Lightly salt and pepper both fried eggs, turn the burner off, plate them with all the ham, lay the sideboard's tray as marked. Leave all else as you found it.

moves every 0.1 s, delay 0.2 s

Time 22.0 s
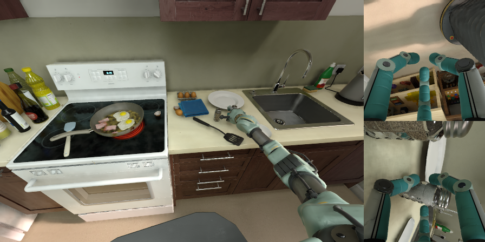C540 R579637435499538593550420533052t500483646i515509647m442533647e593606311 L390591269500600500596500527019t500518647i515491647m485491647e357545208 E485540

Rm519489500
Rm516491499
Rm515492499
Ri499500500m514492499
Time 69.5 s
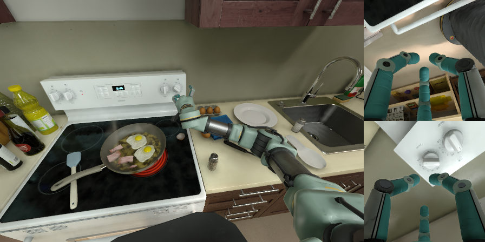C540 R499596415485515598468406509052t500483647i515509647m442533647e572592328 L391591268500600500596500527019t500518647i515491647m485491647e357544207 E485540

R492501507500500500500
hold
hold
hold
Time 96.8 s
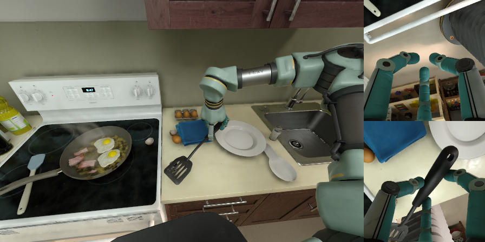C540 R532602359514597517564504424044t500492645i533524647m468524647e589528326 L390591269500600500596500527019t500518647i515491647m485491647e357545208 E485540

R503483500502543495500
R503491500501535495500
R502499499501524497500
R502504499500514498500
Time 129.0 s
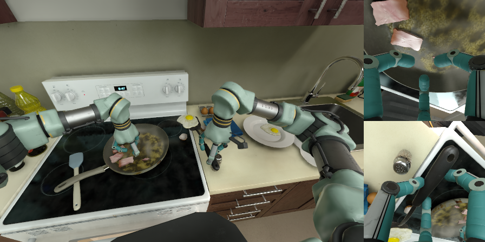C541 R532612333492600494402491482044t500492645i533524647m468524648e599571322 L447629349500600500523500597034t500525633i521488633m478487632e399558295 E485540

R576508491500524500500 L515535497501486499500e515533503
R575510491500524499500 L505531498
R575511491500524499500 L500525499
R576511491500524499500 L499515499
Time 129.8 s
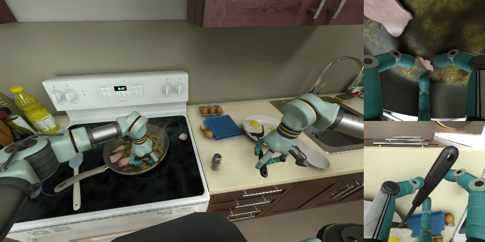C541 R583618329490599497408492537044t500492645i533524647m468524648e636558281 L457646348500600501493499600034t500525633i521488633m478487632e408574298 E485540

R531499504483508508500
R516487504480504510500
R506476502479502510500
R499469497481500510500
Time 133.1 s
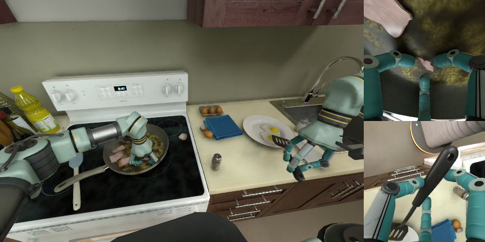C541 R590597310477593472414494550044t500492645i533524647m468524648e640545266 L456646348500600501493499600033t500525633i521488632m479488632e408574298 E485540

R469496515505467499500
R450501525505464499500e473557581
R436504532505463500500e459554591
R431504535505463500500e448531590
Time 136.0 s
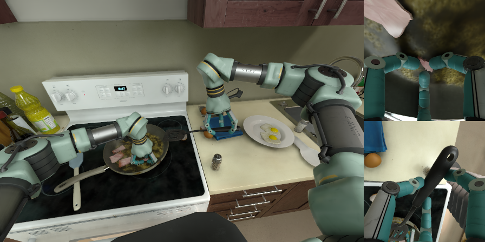C541 R540597355528595488477495403044t500492645i533524647m468524648e586541329 L457646348500600501493499600017t500517633i514492633m486492632e408574297 E485540

Lt500496500i495502500m504503500
Lt500495500i495502500m504503500
Lt500495500i495503500m505503500
Lt500495500i495503500m505503500
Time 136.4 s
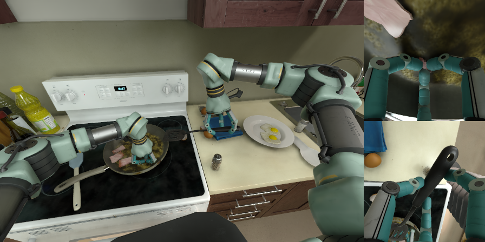C541 R540597355528595488477495403044t500492645i533524647m468524648e586541329 L457646348500600501493499600007t500512633i510494633m490495633e408574297 E485540

Li495504499m505503499
Lt500500499i497503499m506504499
Lt500497497i497503497m503502497
Lt500494496i494504495m506504495
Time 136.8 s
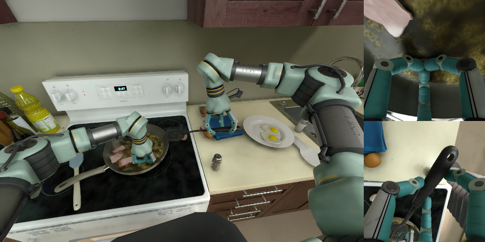C541 R540597355528595488477495403044t500492645i533524647m468524648e586541330 L457646348500600501493499600000t500509634i506496635m493496634e408574298 E485540

Lt500492495i491505492m508505492
Lt500492495i490506492m509505492
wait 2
L499498498
L499496498
R498500502500499501500 L499492499
R497502507500497501500 L500488499
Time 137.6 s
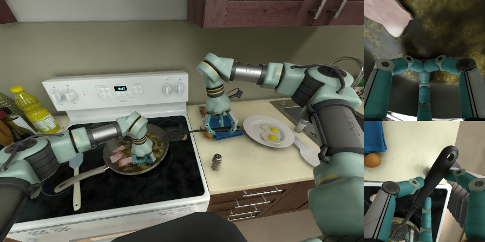C541 R540597355528595488477495403044t500492645i533524647m468524648e586541330 L457646348500600501493499600000t500508633i506496634m494497633e408574298 E485540

R493506517500492500500 L500483499
R490510527500487500500 L500479498
R486514539500481500500 L499478498
R484517547501477500500 L499477499
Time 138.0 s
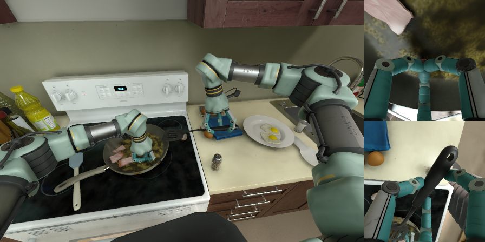C541 R539598358529595489482494402044t500492645i533524647m468524648e585541330 L457642348500600501493499600000t500507633i505496633m494497633e408572298 E485540

R483520552501475500500 L499477499
R482520552501475500500 L499477499
R480520548501476500500 L499478499
R476518540501478500500 L500480501
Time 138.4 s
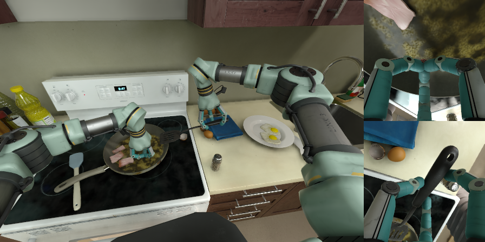C541 R534605374531595496507494400044t500492645i533524647m468524648e575543334 L457635348500600501493499600000t500507633i505496633m494497633e407567298 E485540

R468517525501483500500 L500484505
R461515510501488501500 L500489510500498500500
R455516495 L499495516500494500500
R453516486501497501500 L499500522500489500500
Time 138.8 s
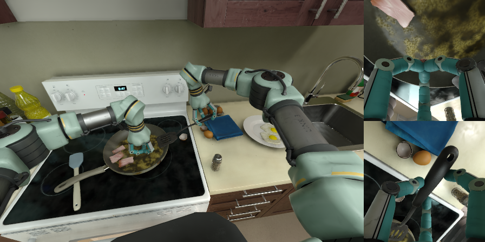C541 R526612388531595504530494405044t500492645i533524647m468524648e561547337 L457629349500600501493499600000t500507633i505496633m494497633e407563298 E485540

R455518481e466520501 L499505526500483500500
R459519481 L500510527500479500500
R468520484500500501500 L500515524500479500500
R476519488 L500519518500483500500
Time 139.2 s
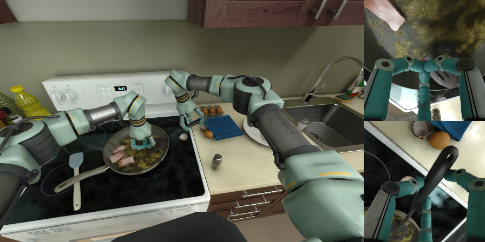C541 R511618384530595505534495406044t500492645i533524647m468524648e550551337 L457630357500600500480500598000t500507633i505496633m494497633e412563301 E485540

R487515493 L500522511501489501500
R493511495 L500522504
R498506497 L500520500i492506493
L500516498
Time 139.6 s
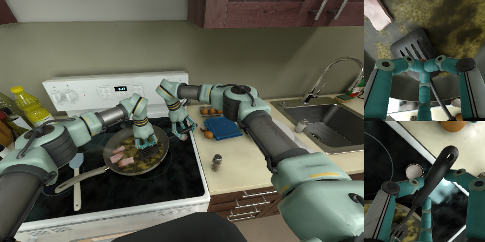C541 R503625381530595505534495406044t500492645i533524647m468524648e543557337 L457637363500600500462500592000t500507633i505496633m494497633e420567303 E485540

L500512498
L500507498
hold
L500501498
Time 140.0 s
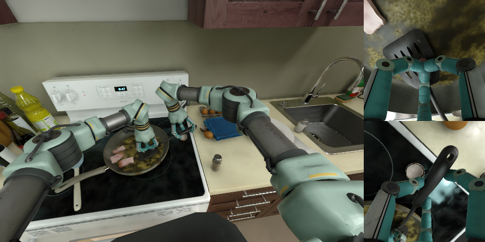C541 R502626380529595505534495406044t500492645i533524647m468524647e543558337 L457643364499600501461499592000t500507633i505496633m494497633e421571303 E485540

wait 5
R501498498
hold
R501498499
hold
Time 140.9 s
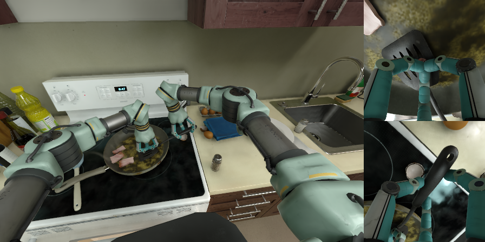C541 R502626381529596505534495406044t500492645i533524647m468524647e543559337 L457643364499600501461499592000t500507633i505496633m494497633e422572303 E485540

hold
hold
L500498498
hold
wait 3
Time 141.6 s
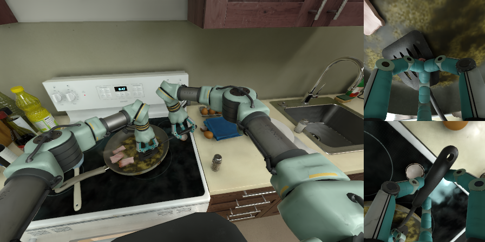C541 R503626381529596505534495406044t500492645i533524647m468524647e543559337 L457643364499600501461499592000t500507633i505496633m494497633e422571303 E485540

L500500498t500496497i495504495m506503495
L500501497t500504499i503499497m497498498
Lt500512500i511495499m489494499
Lt500513501i513494500m487493500
Lt500511501m487493501
L501499498t500504500m489494502
Lm490495503
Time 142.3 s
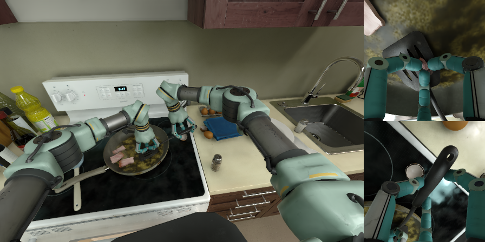C541 R503626381529595505534495406044t500492645i533524647m468524647e543559337 L457643363499600501461499592014t500517632i513492632m488493631e421572303 E485540

Lm491496503
Lm492497503
Lm493497504
L502500498500500500500m493498504
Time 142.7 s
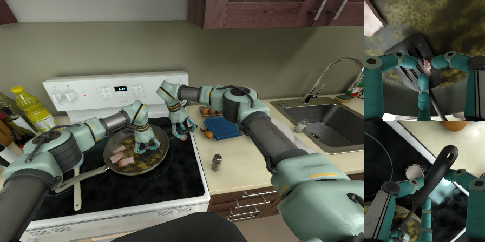C541 R503626381529595505534495406044t500492645i533524647m468524647e543559337 L456643363499600501461499592026t500521632i518490633m483489631e421572303 E485540

hold
L502499498m494500504
hold
L500496497m494501504
L497492497
L493485495
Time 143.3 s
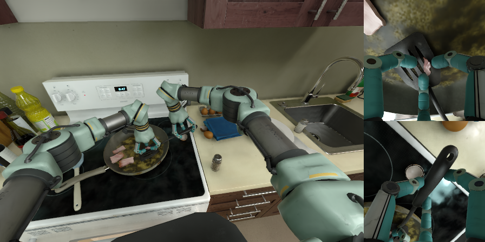C541 R503626381529595505534495406044t500492645i533524647m468524647e543559337 L457643363500600501461499592027t500521632i518490633m481488632e421572303 E485540

L489478494m498500501
L488474494m504501498
L488474494m505501497
L490479494m505501497
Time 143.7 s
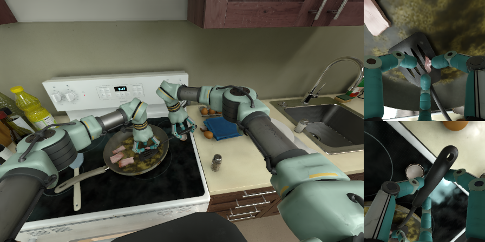C541 R503626381529596505534495406044t500492645i533524647m468524647e543558337 L455639362500600501461499592030t500521632i518490633m476489636e418569302 E485540

L493485495
L496491496
hold
hold
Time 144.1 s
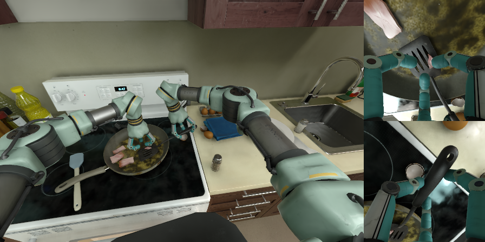C541 R503626381529595505534495406044t500492645i533524647m468524647e543558337 L452632361499600501461499592027t500521632i518490633m481490633e414565301 E485540

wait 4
L501499499
hold
hold
L501498498
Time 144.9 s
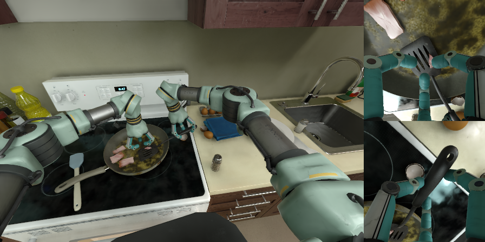C541 R503626381529595505534495406044t500492645i533524647m468524647e543558337 L451631361499600501461499592026t500521632i518490633m481490632e413564301 E485540

hold
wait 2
Lt500504504i503498504m497498504
Lt500517512i516490513m484490513
Lt500541516i536479516m464479516
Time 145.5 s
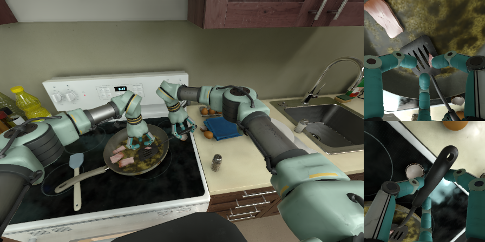C541 R503626381529595505534495406044t500492645i533524647m468524647e543558337 L452631361499600501461499592027t500521633i519489633m481490633e414564301 E485540

Lt500552510i544475510m456474510
Lt500542502i537479501m463479501
Lt500523497m479488497
hold
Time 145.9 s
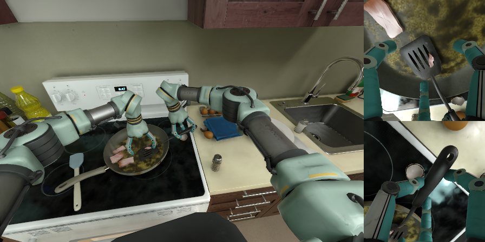C541 R503626381529595505534495406044t500492645i533524647m468524647e543558337 L452631361499600501461499592117t500568649i557467650m443467650e413564301 E485540

hold
Lt500498500i498501500m502501500
Lt500492502i493504502m507504502
Lt500472507i481511506m519511506
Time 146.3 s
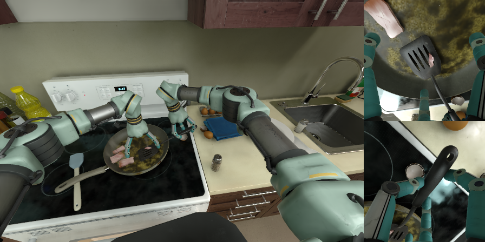C541 R503626381529595505534495406044t500492645i533524647m468524647e543558337 L452631361499600501461499592142t500582647i570459647m429459647e413564301 E485540

Lt500472507i481511505m519511505
Lt500471504i481511503m519511503
Lt500467498i481511501m519511501
Lt500465494i481511500m519511500
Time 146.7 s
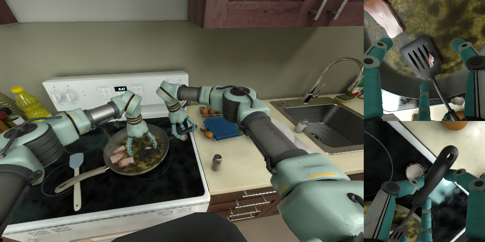C541 R503626381529595505534495406044t500492645i533524647m468524647e543558337 L452631361499600501461499592102t500555653i553470652m447469652e413564301 E485540

Lt500466489i481511498m519511498
Lt500468485i481511497m519511497
Lt500471481i482510496m517510496
Lt500474477i484509496m515509496
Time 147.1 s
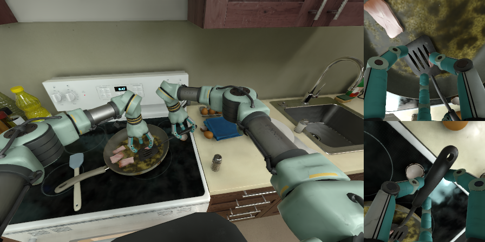C541 R503626381529595505534495406044t500492645i533524647m468524647e543558337 L452631361499600501461499592040t500513646i531482651m469482651e413564301 E485540

Lt500479478m511506497
Lt500483480
Lt500489481
L499499498500502500500t500494489
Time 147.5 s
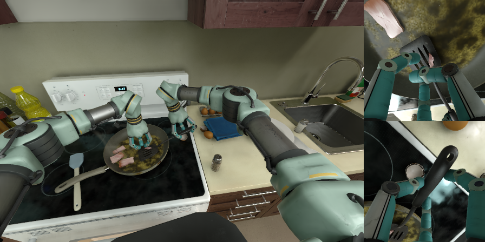C541 R503626381529595505534495406044t500492645i533524647m468524647e543558337 L452631361499600501461499592018t500483622i514492648m485491648e413564301 E485540

L497499496500506500500t500498494
L493500493500515500500t500500496
L489501489500525500500
L484502485500536500500t500500496
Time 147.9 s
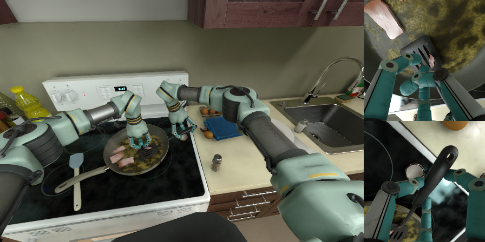C541 R503626381529595505534495406044t500492645i533524647m468524647e543558337 L451631360500600500465499594021t500472605i512493647m488493647e413564301 E485540

R500499498 L480503481500544500500t500500497
L478504479500550500500
R501499498 L477504479499552500500
R501499498 L477504479499553500500
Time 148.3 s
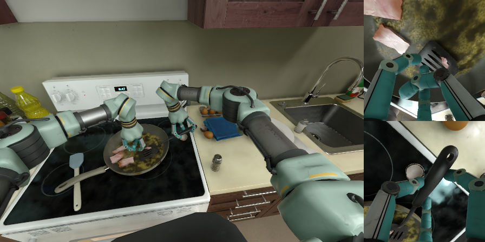C541 R503626381529596505534495406044t500492645i533524647m468524647e543558337 L446632356500600501505499600021t500472600i512493647m488493647e407563298 E485540

L477504479499553500500t500500501
R501500498 L478505479500551500500
L479506481500549500500t500500502
L482509483500543500500
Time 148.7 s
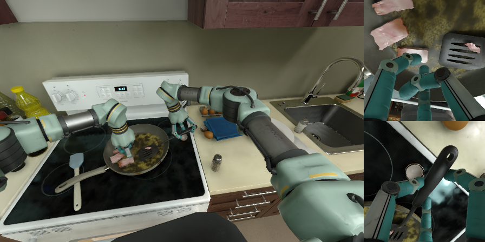C541 R503627381529596505534495406044t500492645i533524647m468524647e543559337 L438634349500600500562500579021t500472600i512493647m488493647e399560294 E485540

L486513486500534500500t500500502
L491515490500522500500
L497514495500512500500
L502510499500504500500
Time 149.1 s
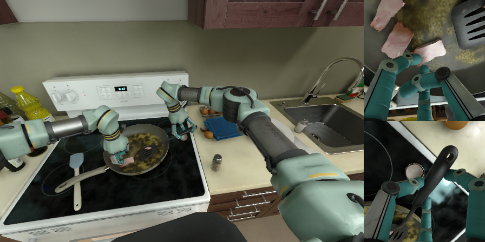C541 R503627381529596505534495406044t500492645i533524647m468524647e543559337 L433637345500600500589500545021t500472602i512493647m488493647e392559290 E485540

R499499498 L508506503500499500500t500500499
R496500496500500500500 L511502504500496500500t500500498
R491501494 L513501504500496500500
R485502492499500501500 L511500503500497500500
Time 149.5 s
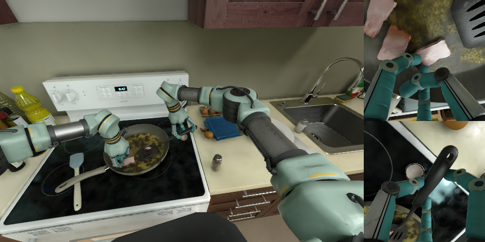C541 R503627381529596505534495406044t500492645i533524647m468524647e543559337 L433642345500600500593500537021t500472602i512493647m488493647e392561289 E485540

R479502490 Lt500500501
R476500489 L503500500
R476499488
R479497489 L499498498
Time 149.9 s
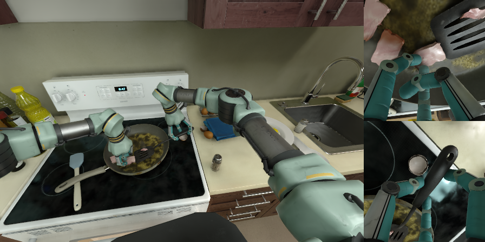C541 R497628378528596504534494406044t500492645i533524647m468524647e540560337 L435642346500600500592500539021t500472601i511492647m488493647e395562291 E485540

R485497491 L496495496
R490497494 L491494494t500500499
L486495492t500500498
L485499492t500500499
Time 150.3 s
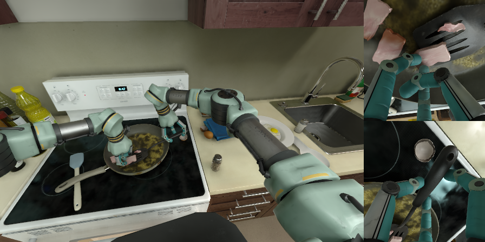C541 R491628375528596504534494406044t500492645i533524647m468524647e534560336 L435641346500600500592500539021t500472602i512493647m488493647e395561291 E485540

L489503494
L498505498t500500501
L509505502t500500501
L518502506t500500502
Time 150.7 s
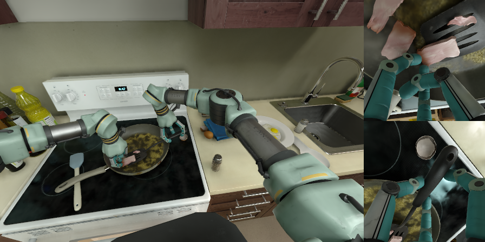C541 R490627375528596504534494406044t500492645i533524647m468524647e533560336 L431641343500600500592500540021t500472601i512493647m488493647e391561288 E485540

L522499507t500500501
L519496507
L514492504
R502499498500500501500 L506487501t500500499
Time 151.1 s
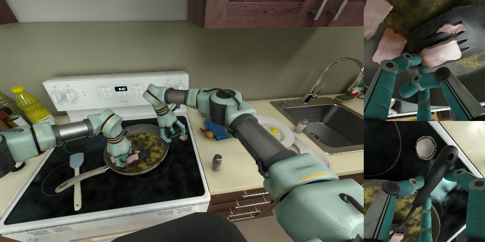C541 R490627375528596504534494406044t500492645i533524647m468524647e533560336 L435642346500600500592500540021t500472602i512492647m488492647e394562291 E485540

R502499499500500502500 L499479498t500500498
R504498499499500504500 L489471497500501500500e491487494
R506496500498500506500 L480464498500503500500
R508493501497500507500 L469463503500507500500t500500501
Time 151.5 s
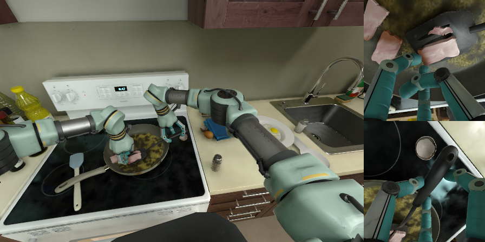C541 R490628375527596504534494406044t500492645i533524647m468524647e534560335 L437638346500600500592500540021t500472601i512493647m488493647e396560292 E485540

R509489502497500508500 L458464510500512500500
R510484502497500508500 L448468515500515500500t500500502
R511479503497500507500 L442471518500516500500
R512474504497500506500 L443474515500514500500
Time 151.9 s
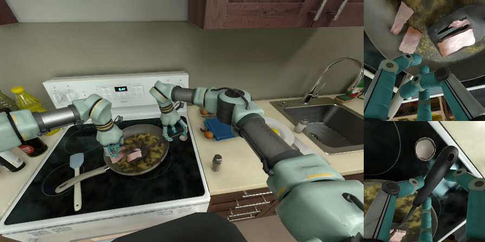C541 R492626376520598501534494406044t500492645i533524647m468524648e539560337 L426627348500600500595500531021t500472601i512493647m488493647e391554289 E485540

R514471504498500504500 L449478509500511500500
R513473503498500503500 L460482503t500500499
R511477502499500502500 L473487499t500500498
R508485501 L485491497500501501500
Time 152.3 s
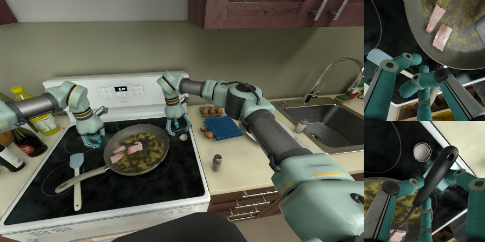C541 R495619377514599498535494406044t500492645i533524647m468524648e545556337 L409619353501600500598499517021t500472603i512493647m488493647e388548286 E485540

hold
L499498498t500500501
hold
L501499499t500500502
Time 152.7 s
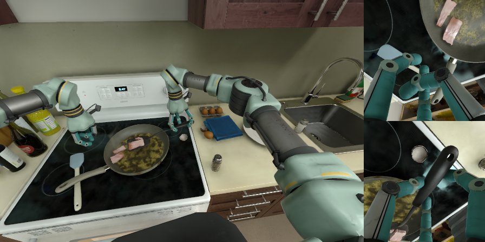C541 R498614378512599498535494407044t500492645i533524647m468524648e548553338 L402616353500600500599500515021t500472601i512493647m488493647e386546284 E485540

Lt500500501
R500498498500500501500
hold
Lt500500499
L502498499t500500498
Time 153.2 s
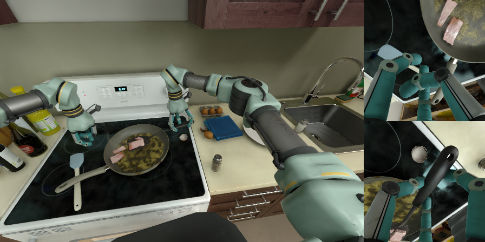C541 R498614378512599498535493407044t500492645i533524647m468524648e548552337 L402616353500600500599500515021t500472603i512493647m488493647e386546284 E485540

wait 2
Lt500500501
hold
Lt500500502
R502498498 L502499498t500500501
R505498497500503500500 L503500499500495500500
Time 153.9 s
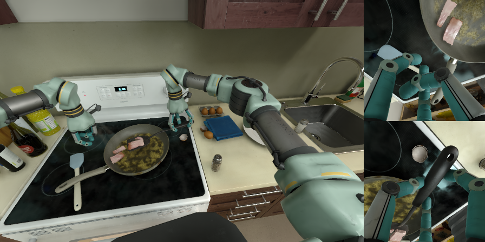C541 R498614378512599498535494407044t500492645i533524647m468524648e548553337 L402616353500600500599500515021t500472602i512493647m488493647e387546284 E485540

R508498496500506501500 L504501500500488500500
R516498493500512501500 L508503503500475500500t500500499
R523498491500518502500 L511506505500463500500t500500498
R531497488500524501500 L515508508500451500500
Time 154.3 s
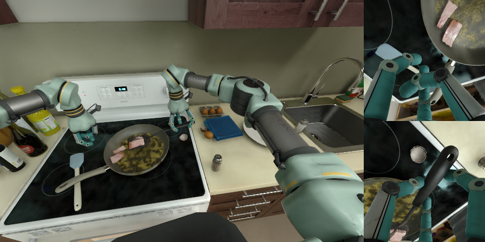C541 R499614378512599497531494405044t500492645i533524647m468524648e549553337 L403617353500600500598500522021t500472602i512493647m488493647e387546284 E485540

R536497487500529502500 L517510509500443500500
R538497486500531502500 L519510510500438500500t500500501
R539497485500532502500 L518511509500436500500
R538497485500531502500 L518511509500436500500t500500502
